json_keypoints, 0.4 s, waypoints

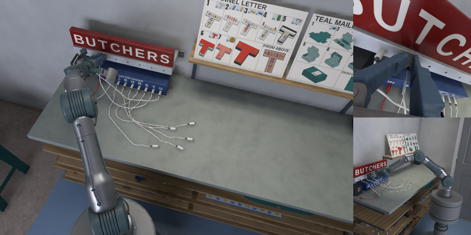R 837 249 176, 90 -22 -38, -17 -97 17, 10. Base. Camera -221 -193 1255, 57 1 -82, 12 -99 7
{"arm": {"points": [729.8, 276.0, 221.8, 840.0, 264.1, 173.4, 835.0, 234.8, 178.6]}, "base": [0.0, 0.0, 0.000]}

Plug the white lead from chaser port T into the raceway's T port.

{"arm": {"points": [728.2, 276.0, 222.3, 839.9, 271.4, 173.1, 832.4, 227.5, 180.8]}, "base": [0.1, 0.0, 0.000]}
